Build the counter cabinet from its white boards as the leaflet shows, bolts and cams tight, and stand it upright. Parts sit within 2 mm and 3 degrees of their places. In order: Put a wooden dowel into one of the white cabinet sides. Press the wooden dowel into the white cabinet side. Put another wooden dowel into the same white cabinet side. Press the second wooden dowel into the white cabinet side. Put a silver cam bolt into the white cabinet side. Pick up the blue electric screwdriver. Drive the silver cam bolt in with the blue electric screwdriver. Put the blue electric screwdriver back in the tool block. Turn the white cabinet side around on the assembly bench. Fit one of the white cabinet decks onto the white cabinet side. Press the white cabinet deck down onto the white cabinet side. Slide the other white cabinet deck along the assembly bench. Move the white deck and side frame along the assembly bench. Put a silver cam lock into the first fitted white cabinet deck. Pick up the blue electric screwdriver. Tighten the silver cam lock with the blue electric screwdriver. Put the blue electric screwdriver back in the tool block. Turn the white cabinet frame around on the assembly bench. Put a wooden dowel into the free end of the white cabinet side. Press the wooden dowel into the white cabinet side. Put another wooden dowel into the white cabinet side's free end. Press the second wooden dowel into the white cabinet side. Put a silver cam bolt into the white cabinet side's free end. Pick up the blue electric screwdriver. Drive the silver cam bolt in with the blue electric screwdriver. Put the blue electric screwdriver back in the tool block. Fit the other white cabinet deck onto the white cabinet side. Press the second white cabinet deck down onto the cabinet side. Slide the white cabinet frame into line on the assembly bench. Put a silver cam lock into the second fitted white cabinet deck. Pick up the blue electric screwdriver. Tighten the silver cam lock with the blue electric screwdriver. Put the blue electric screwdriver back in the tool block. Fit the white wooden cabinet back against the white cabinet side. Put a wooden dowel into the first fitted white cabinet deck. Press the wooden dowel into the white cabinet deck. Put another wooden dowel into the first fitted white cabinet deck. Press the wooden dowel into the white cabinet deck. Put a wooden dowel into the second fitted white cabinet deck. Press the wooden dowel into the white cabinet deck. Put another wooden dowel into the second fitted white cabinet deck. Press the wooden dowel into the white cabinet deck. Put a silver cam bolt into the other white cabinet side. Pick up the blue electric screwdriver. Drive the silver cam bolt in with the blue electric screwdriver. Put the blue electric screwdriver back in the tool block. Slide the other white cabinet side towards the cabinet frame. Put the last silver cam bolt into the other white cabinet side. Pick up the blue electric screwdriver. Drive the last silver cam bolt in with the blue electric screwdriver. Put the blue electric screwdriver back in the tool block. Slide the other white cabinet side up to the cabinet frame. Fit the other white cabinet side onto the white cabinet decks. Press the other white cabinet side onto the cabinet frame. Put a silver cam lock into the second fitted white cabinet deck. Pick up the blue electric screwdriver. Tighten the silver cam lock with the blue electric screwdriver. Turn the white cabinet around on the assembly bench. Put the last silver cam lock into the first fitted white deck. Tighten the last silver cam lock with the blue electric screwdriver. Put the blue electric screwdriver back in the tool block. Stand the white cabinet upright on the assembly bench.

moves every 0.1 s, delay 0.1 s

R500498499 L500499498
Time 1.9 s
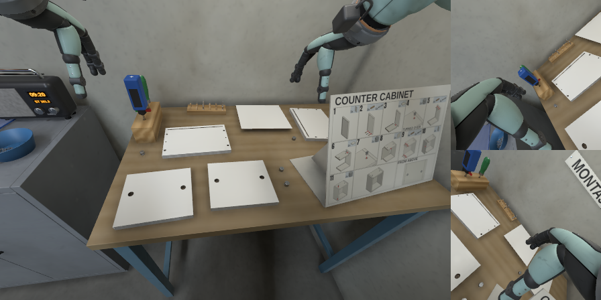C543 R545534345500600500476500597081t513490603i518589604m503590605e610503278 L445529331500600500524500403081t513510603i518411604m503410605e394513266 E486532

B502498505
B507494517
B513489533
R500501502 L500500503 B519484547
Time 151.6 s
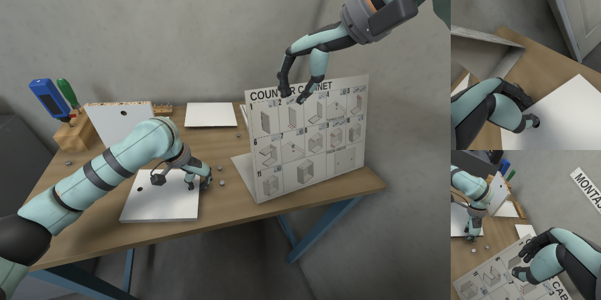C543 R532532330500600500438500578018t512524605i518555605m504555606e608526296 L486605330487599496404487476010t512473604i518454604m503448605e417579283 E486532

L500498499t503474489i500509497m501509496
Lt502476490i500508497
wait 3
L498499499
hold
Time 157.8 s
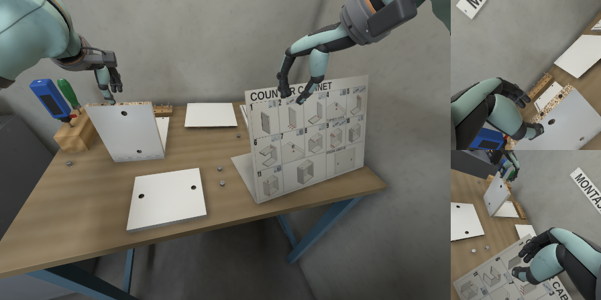C543 R532532330500600500438500578018t512524605i518555605m504555606e609526296 L434550359498599512515512402040t513487604i518434605m503434606e397541278 E486532

hold
L500499498
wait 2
L499503500
L499508501
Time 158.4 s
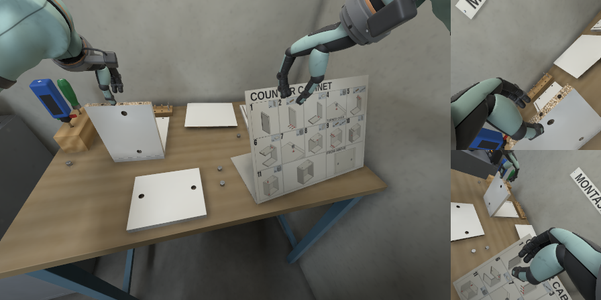C543 R532532330500600500438500578018t512524605i518555605m504555606e609526297 L434550359498599512515513402040t513487604i518434605m503434606e396542278 E486532

L500514501
L500518501
L500521500
L500522499
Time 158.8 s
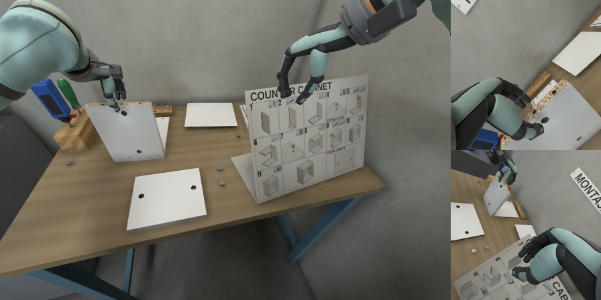C543 R532532330500600500438500578018t512524605i518555605m504555606e609526296 L434558360498599512515512402040t513487604i518434605m503434606e396546277 E486532

L499522498
L500521498
L500518498
L500513499
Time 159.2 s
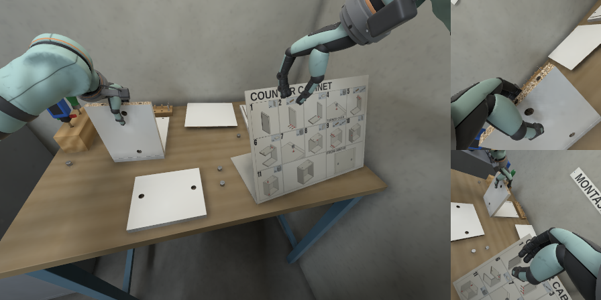C543 R532532330500600500438500578018t512524605i518555605m504555606e609526297 L434568360498599512515512402040t513487604i518434605m503434606e394552276 E486532

L499506499
hold
hold
hold
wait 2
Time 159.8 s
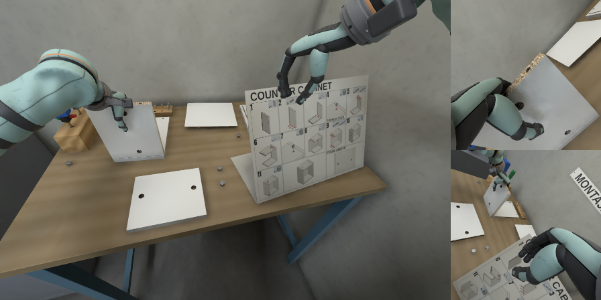C543 R532532330500600500438500578018t512524605i518555605m504555606e609526296 L434571360498599512515512402040t513487604i518434605m503434606e394553276 E486532

L500498499
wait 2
Lt500496500i500503500m500504500
Lt500494500i500505500m500506500
Li500505500
Lt500495500i500505500m500506500
Lt500496500i500505500m500506500
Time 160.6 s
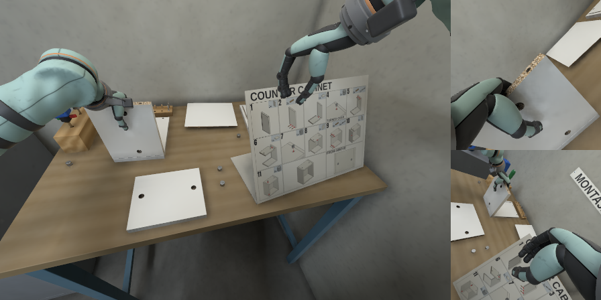C543 R532532330500600500438500578018t512524605i518555605m504555606e609526296 L434571360498599512515512402030t513482604i518439605m503439606e394553276 E486532

Lt500496500i500505500m500506500
Lt500496500i500505500m500506500
Lt500496500i500505500m500506500
Lt500496500i500505500m500506500
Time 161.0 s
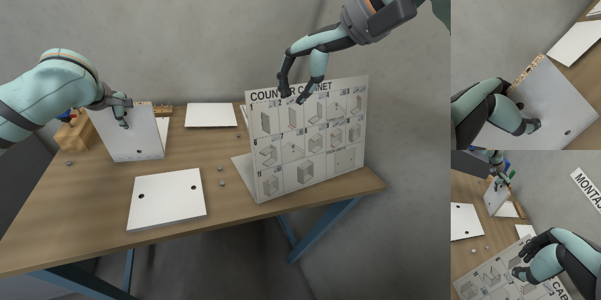C543 R532532330500600500438500578018t512524605i518555605m504555606e609526296 L434571360498599512515512402020t513478604i518445605m503446606e394553276 E486532

Lt500496500i500505500m500506499
Lt500496500i500505500m500501499
Lt500501500i500506500
Lt500492498i500505498m501505498
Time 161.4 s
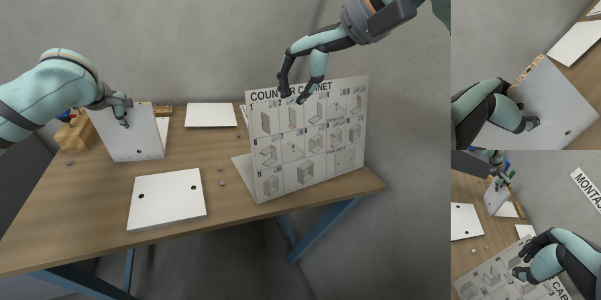C543 R532532330500600500438500578018t512524605i518555605m504555606e609526296 L434570360498599512515512402013t513475605i518449606m503449606e394553276 E486532

Lt502477491i499514494m501511496
Lt504464481i498522488m501515493
L500498498t505462478i498524486m501515492
Li498524487m501516492
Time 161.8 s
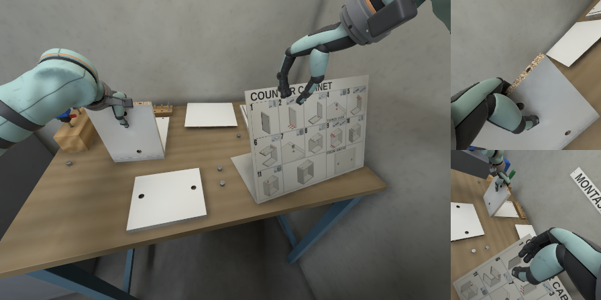C543 R532532330500600500438500578018t512524605i518555605m504555606e609526296 L434571360498599512515512402010t513473604i519451605m504450606e394553276 E486532

hold
hold
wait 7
L501494498
L501489498
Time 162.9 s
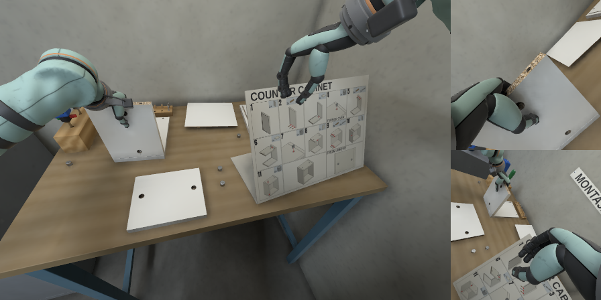C543 R532532330500600500438500578018t512524605i518555605m504555606e609526296 L434570360498599512515512402009t514472604i518451605m506450606e394553276 E486532

L501484498
L500481498t506464479m498517491
L500477498
L501477495
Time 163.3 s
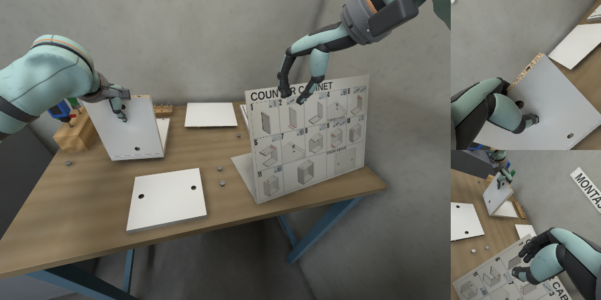C543 R532532330500600500438500578018t512524605i518555605m504555606e609526296 L435564360498599512515512402010t514472604i518451605m504450606e395549276 E486532

L504475484
L507472470
L509473458i498525486m501515492
L511478451
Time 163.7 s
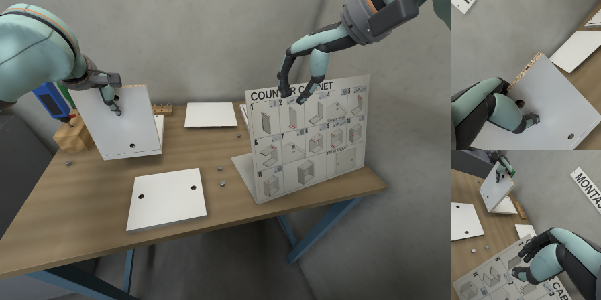C543 R532532329500600500438500578018t512524605i518555605m504555606e609526296 L437554349498599512515512402009t515473604i518450605m503451606e391542273 E486532

L510488457
L507497469e492498491
Re497504505 L504500483e496502496
Lt503463479m503512493
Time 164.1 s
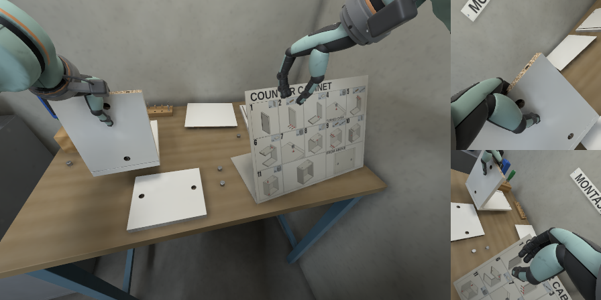C543 R532532330500600500438500578018t512524605i518555605m504555606e609527297 L440553336498599512515512402009t516473604i517450605m501453605e387540268 E486532

hold
hold
hold
hold
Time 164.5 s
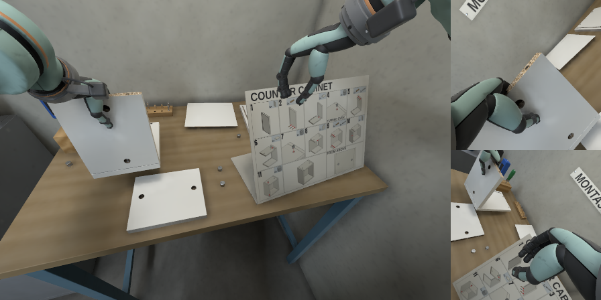C543 R532532330500600500438500578018t512524605i518555605m504555606e609527297 L440553336499599511515511402009t515473604i518450605m501452606e387539268 E486532

L500495498502500501500
Lt502464479m503514493
L500496498
hold
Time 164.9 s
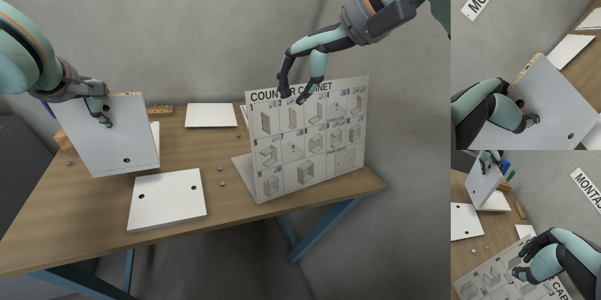C543 R532532330500600500438500578018t512524605i518555605m504555606e609527297 L440553336498599512515512402009t515473604i518450605m506451606e387539268 E486532

Lm498515491
hold
Li498524487m497518490 B498501500
B490506500
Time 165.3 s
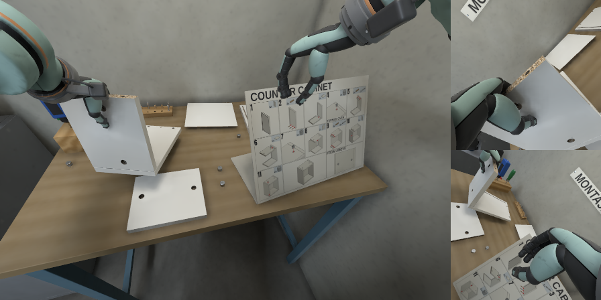C543 R532532330500600500438500578018t512524605i518555605m504555606e608527297 L440553335498599512515512402009t507472603i518452605m504448607e387539268 E486532

Lt511464480i498522488m500520489 B480513500
B470519500
B461524500
L498494493502500499500 B454529500
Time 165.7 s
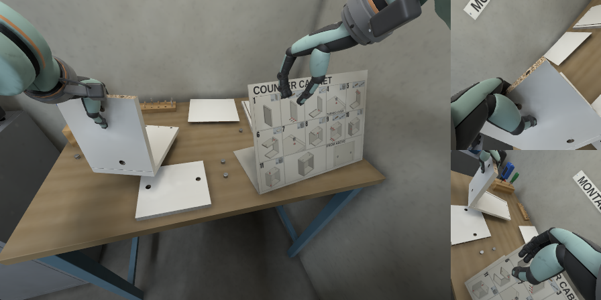C543 R532532329500600500438500578018t512524605i518555605m504555606e608526295 L440553334498599512515512402010t509473604i518452605m504449607e386539266 E486532

Lt511463479 B449532500
B446534500
B447534500
B449533500
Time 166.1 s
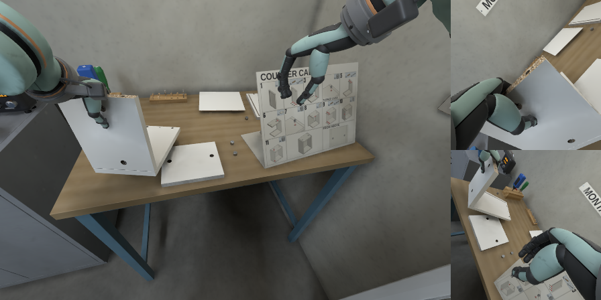C543 R532532330500600500438500578018t512524605i518555605m504555606e609527297 L440553335498599512515512402010t510473604i519452605m505449607e387539268 E486532

B452530501
B458526501
Lt510463478 B466521500
B475515500
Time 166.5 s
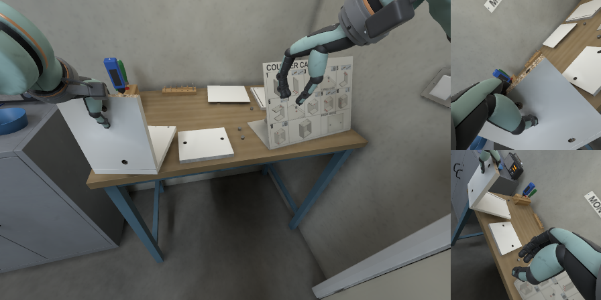C543 R532532330500600501438500578018t512524605i518555605m504555606e609527299 L440553336498599512515512402010t511473604i519452605m504450607e387540270 E486532

B486509500
hold
hold
hold
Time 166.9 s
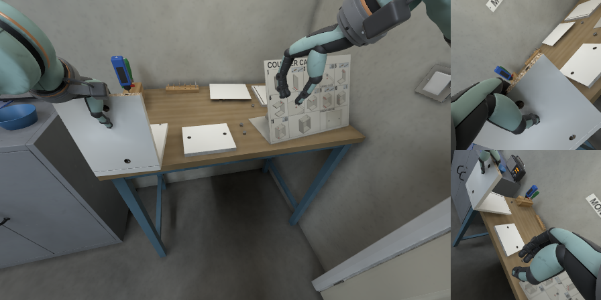C543 R532533331500600500438500578018t512524605i518555605m504555606e608527298 L440553336499599512515512402009t515473604i518451605m504452606e387540269 E486532

hold
Lt505463479i498525486m500515491
hold
hold
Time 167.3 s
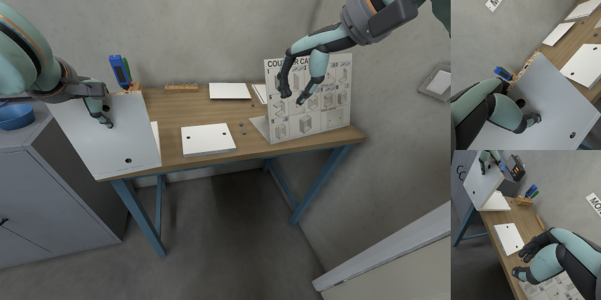C543 R532532330500600501438499578018t512524605i518555605m504555606e609527297 L440553335499599512515512402009t517473604i517451605m503453605e387539268 E486532

Lt503463479m501512493
hold
Lt500463479m502509494
L497497504501499501500t499463479m502508495
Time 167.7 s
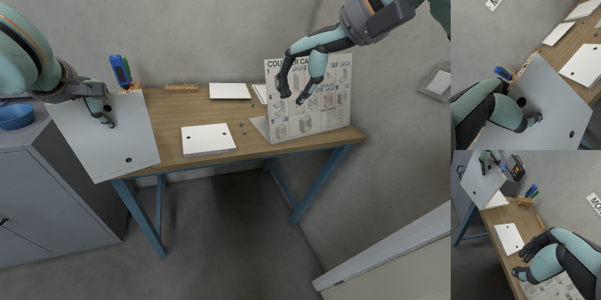C543 R532532330500600500438500578018t512524605i518555605m504555606e609527297 L440553335499599512515512402007t520473604i517451605m502456604e387539267 E486532

L489501521501497501500
L483508536502495501500
L481518541502494501500t499463479
L485520533502495501500
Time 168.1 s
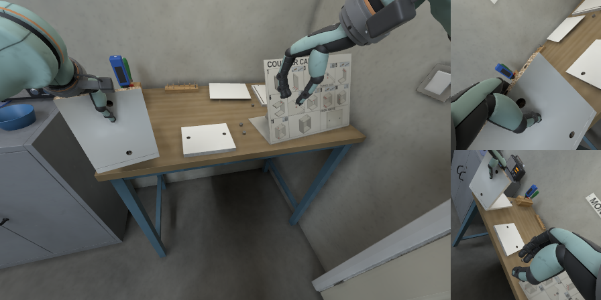C543 R532532330500600500438500578018t512524605i518555605m504555606e608527297 L434558349498599511521512403008t518473604i517451605m501454604e390545272 E486532

L492510516
hold
Lt499463479i499525486m503510494
hold
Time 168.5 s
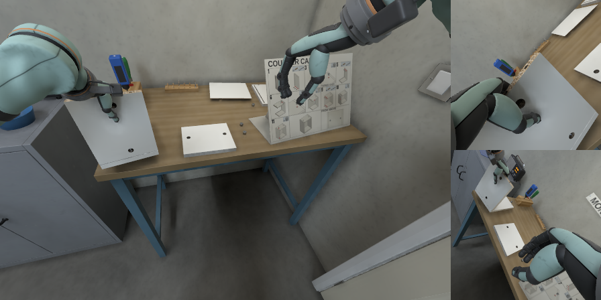C543 R532532330500600500438500578018t512524605i518555605m504555606e609527297 L432562354497599512523512404009t516473604i517451605m501453605e392547273 E486532

L500499498502503501500
L500506499505510502500t500463479m503513493
L499511498507516502500
L499511496507516501500
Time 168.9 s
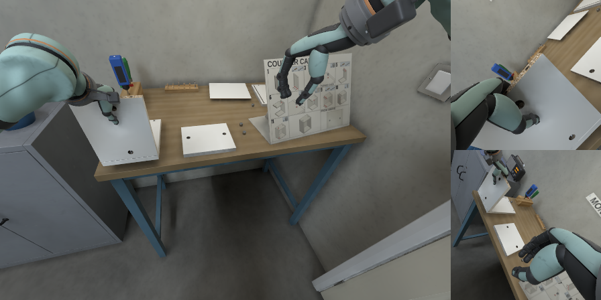C543 R532532330500600500438500578018t512524605i518555605m504555606e608527297 L432565354497599517510517402010t514473604i518451605m507451606e389552270 E486532

L499510495506512501500t501464480i498524487m497516491
L500507497t504464480m496518490
L501505498501502500500
Lt508464480m496519489
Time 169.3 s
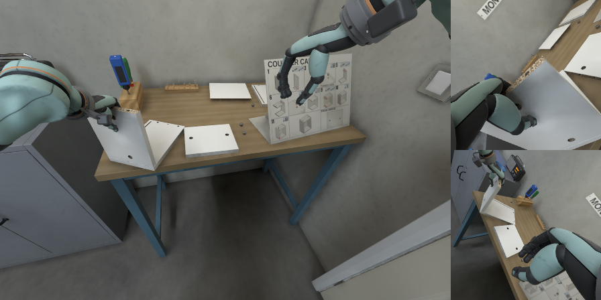C543 R532532330500600500438500578018t512524605i518555605m504555606e609527297 L432570354499598522499522402009t508472603i518452605m506449606e386557268 E486532

hold
Lt511464481m500519490
hold
L500496498501499500500
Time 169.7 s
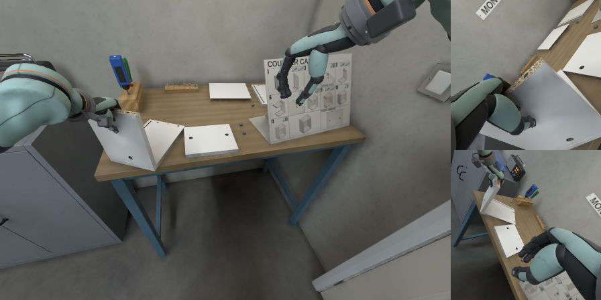C543 R532532330500600500438500578018t512524605i518555605m504555606e609527297 L432571353499598522499522402009t508473604i517453605m504450606e386557267 E486532

L500495498501497500500t511463480i499522488
L500494499500495500500
L501493499500493500500
L501493499500492499500t512463479m500519489
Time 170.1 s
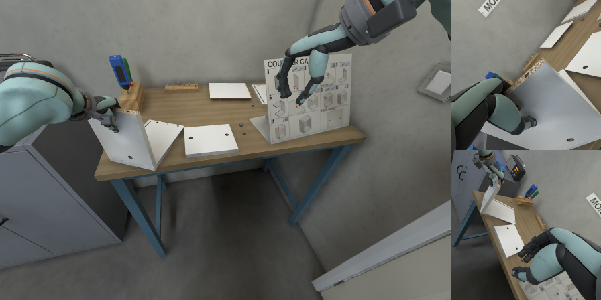C543 R532532330500600500438500578018t512524605i518555605m504555606e609527297 L432570354498598522505522403009t508473604i517453605m505449607e387556268 E486532

L501494498500492499500
L501495498500492500500
L501496499500492500500t514463479m502518490
L501497499501491500500m503516491
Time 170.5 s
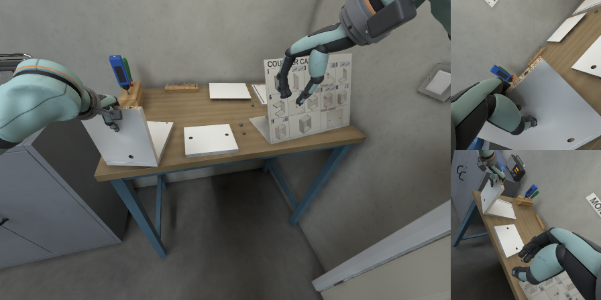C543 R532532330500600500438500578018t512524605i518555605m504555606e609527297 L432569354496598520517521404010t512474604i517452605m502451606e389554270 E486532

L501496498501491500500
L501495498501492500500
L501496499501493501500t503462479i499524487
L501496499501492501500
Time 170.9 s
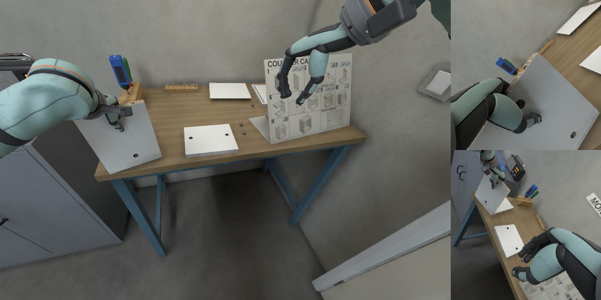C543 R532532330500600500438500578018t512524605i518555605m504555606e609527297 L432569354494598519529520406009t518474604i517451605m504454605e391553273 E486532

L501495498501492501500
L501496498502492501500
L501497498502492500500
L501498498501493500500
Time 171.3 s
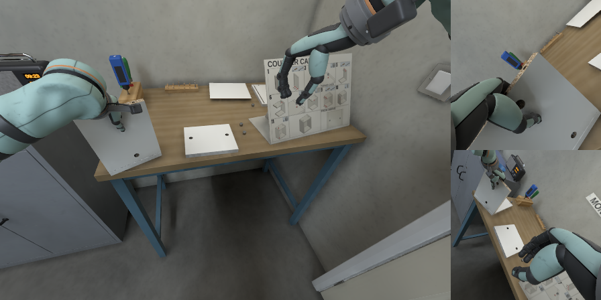C543 R532532330500600500438500578018t512524605i518555605m504555606e609527297 L433570354492598519540520411009t517474604i518451605m504454605e393552275 E486532

L500499499501494501500t501462479m500512494
L500500499501496501500
L500499498501498501500
Lm503510494
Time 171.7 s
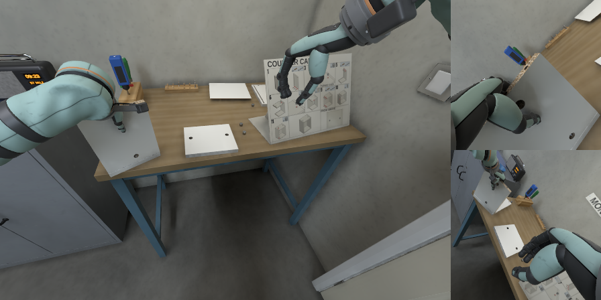C543 R532532330500600500438500578018t512524605i518555605m504555606e608527297 L432570354490598518546521413009t516474604i517451605m500454605e394552276 E486532

L500498498
hold
L500497498501501500500t501463479
L500496498501503500500
L500494498501504501500
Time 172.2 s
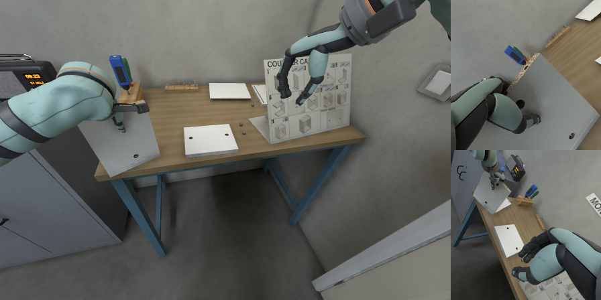C543 R532532330500600500438500578018t512524605i518555605m504555606e608527297 L433570354490598518545520413009t516474604i517451605m501453605e394552276 E486532

L499493498501506501500
L499492498502508500500
L499493498502509500500
L500495498501508501500
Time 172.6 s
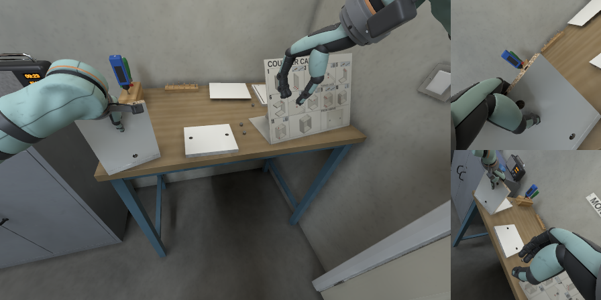C543 R532532330500600500438500578018t512524605i518555605m504555606e609527297 L432569354492598519536521409009t515474604i517451605m501453605e392553274 E486532

L500496498501508501500
L500496498502508500500t503463479m503513493
L499496498502508500500
L499496497501508501500
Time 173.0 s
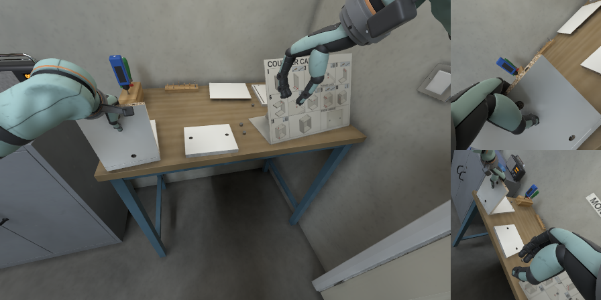C543 R532532330500600500438500578018t512524605i518555605m504555606e609527297 L432569354494598520524521405010t513473604i518451605m502451605e390554271 E486532

L500496497501508501500
L500496498501508500500t504463480m502515492
L500497498501508500500
L500498498502508500500
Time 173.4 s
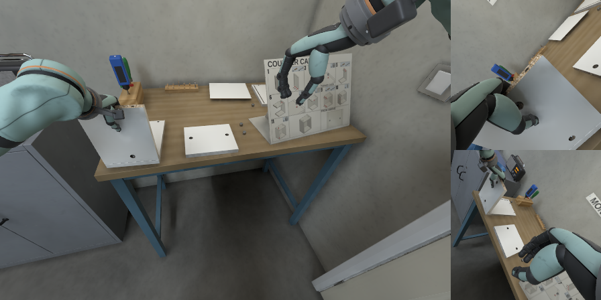C543 R532532330500600500438500578018t512524605i518555605m504555606e609527297 L432569354496598520513521403010t512473604i518451605m506451606e388555270 E486532

L500500498501507499500m497516491
L500500498501504499500
L500499498501502500500
hold
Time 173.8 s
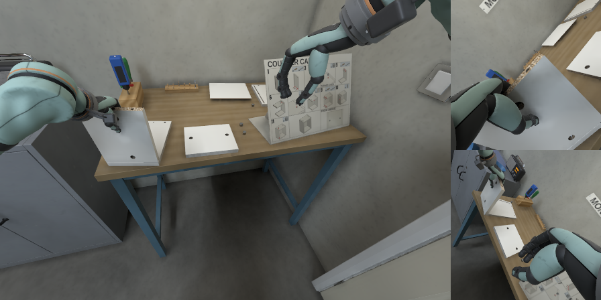C543 R532532330500600500438500578018t512524605i518555605m504555606e609527297 L432570354498598521505522402010t512473604i518451605m506451606e387556268 E486532

hold
L500496499500499500500
L500494499500497500500
L501493498501495500500
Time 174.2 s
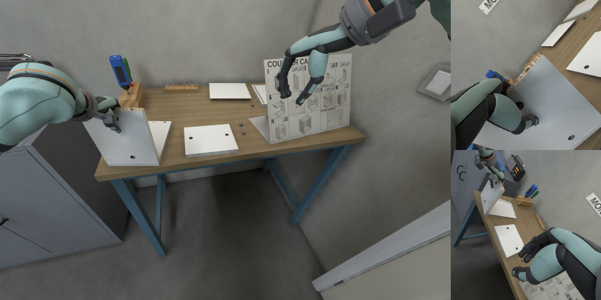C543 R532532330500600500438500578018t512524605i518555605m504555606e609527297 L432570354498598521506521402010t512473604i518451605m506451606e387556269 E486532

L501493498501494500500t505463479
L501494498501493500500
L501495498501493500500
L501497498501493500500
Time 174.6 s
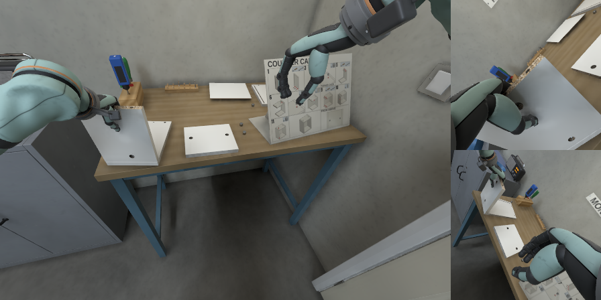C543 R532532330500600500438500578018t512524605i518555605m504555606e609527297 L432569354496598521515521403010t511473604i518452605m506450606e389555270 E486532

L501498498500493500500t508463479m498518490
L501499498500495500500
L500500499
L500500498501499500500
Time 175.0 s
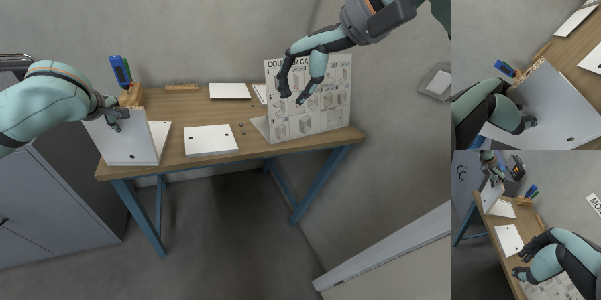C543 R532532330500600500438500578018t512524605i518555605m504555606e608527297 L432570354494598520523521405010t509473604i518452605m506450606e390555271 E486532

L500498498t510463479i498522487
hold
hold
L500496498500499500500
L500494498500497500500t511463479i498522488
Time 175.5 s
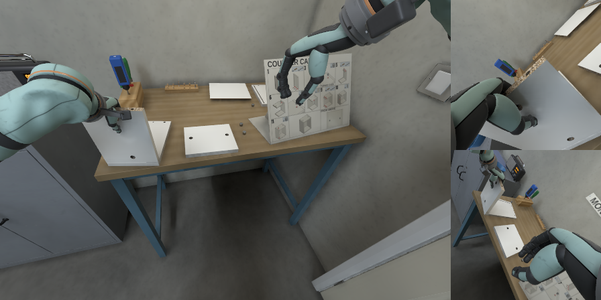C543 R532532330500600500438500578018t512524605i518555605m504555606e609527297 L432570354494598521524521405010t510473604i519452605m506450606e390555272 E486532

L501493499500495500500
L501493498500494500500
L501494498501493500500
L500495498501492500500t512463479
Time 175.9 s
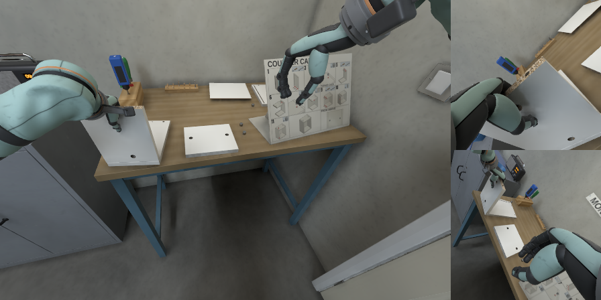C543 R532532330500600500438500578018t512524605i518555605m504555606e609527297 L432569354493598520530521407010t510473604i518452605m506450606e391553273 E486532

L500497498500492500500
L500499498500493500500
L500500498501495500500t513462478m499519489
L500500498501497500500
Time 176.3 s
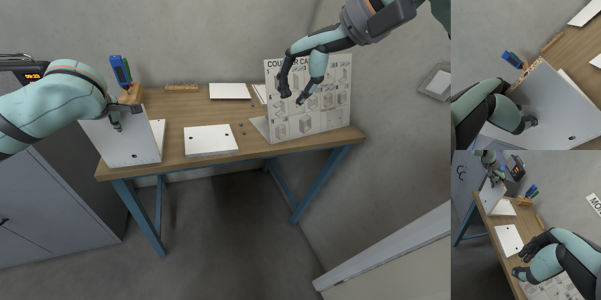C543 R532532330500600500438500578018t512524605i518555605m504555606e608527297 L432570354491598519540521411010t510473604i517452605m506450606e393552275 E486532

L500499498500498500500
Lt513462478m501517491
Li499524487m501514493
Lt507462478i499524486m502510495
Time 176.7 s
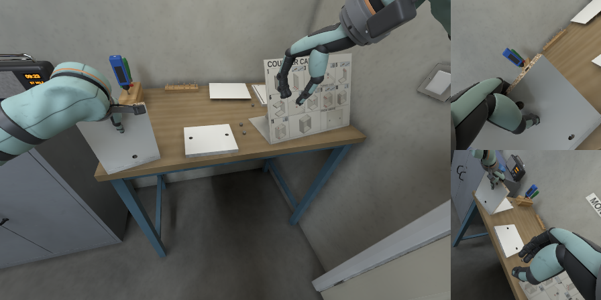C543 R532532330500600500438500578018t512524605i518555605m504555606e609527297 L432570354491598518542521411009t517474604i517451605m501454604e393552275 E486532

Lt503462478i499525486m502504498
hold
Lt498463479m501504498
hold
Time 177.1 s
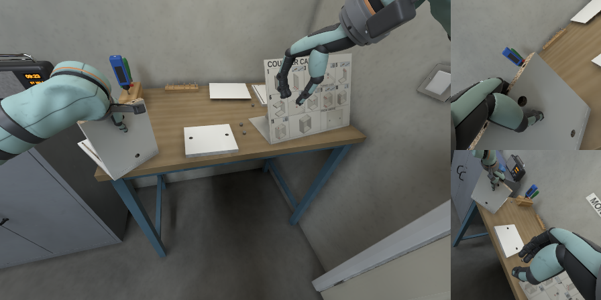C543 R532532330500600500438500578018t512524605i518555605m504555606e608527297 L432570354491598518542520411007t522473604i517451605m503456604e394552275 E486532

L500499499t498469485i499520490m501503499
Lt498487496i500508497m500501499
Lt500501500i500499500m499500500
Lt500501500i500499500m499499500
Lt500501500i500499500m499498500
